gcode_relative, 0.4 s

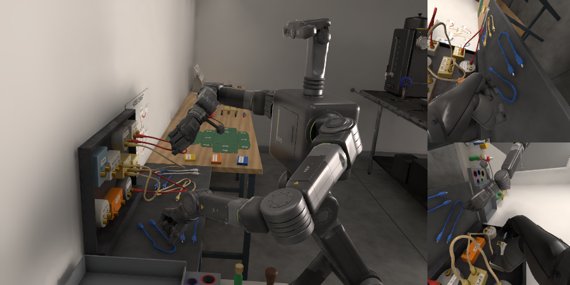R 434 -104 1094, 72 -6 -69, 9 100 0, 10, tips 18 29 106, 18 65 108, 6 43 74, -10 41 66, -21 39 59. L 463 66 862, 47 -2 -88, 4 100 0, 10, tips 17 -29 107, 18 -64 108, 6 -43 74, -10 -40 66, -22 -39 60. Base. Camera 586 1119 1513, -23 -93 -29, -97 22 4

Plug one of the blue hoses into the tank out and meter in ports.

T1 G91 G1 X-0.1 Y0.4 Z0.0 A0.0 B0.0 C0.0 S10.2
T2 G91 G1 X2.9 Y5.5 Z-27.4 A0.1 B0.0 C-3.2 S9.8
